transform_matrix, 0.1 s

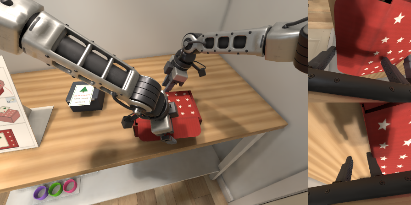R 568 -94 70, 8 37 -93, -100 4 -7, 34. L 384 -80 83, 24 -36 -90, 97 3 25, 110. Base. Head -5 48. Camera 118 -7 484, 67 -6 -74, -9 -100 0
right matrix: -0.010 -0.997 0.078 0.568 -0.928 0.038 0.370 -0.094 -0.372 -0.069 -0.926 0.070; gripper: 0.034
left matrix: 0.065 0.969 0.239 0.384 0.931 0.028 -0.364 -0.080 -0.359 0.246 -0.900 0.083; gripper: 0.110
base: 0.000 0.000 0.000
head: -0.089 0.839

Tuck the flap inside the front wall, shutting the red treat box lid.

right matrix: -0.010 -0.997 0.078 0.568 -0.928 0.038 0.371 -0.094 -0.372 -0.069 -0.926 0.070
left matrix: 0.052 0.977 0.209 0.382 0.929 0.029 -0.368 -0.080 -0.365 0.213 -0.906 0.082
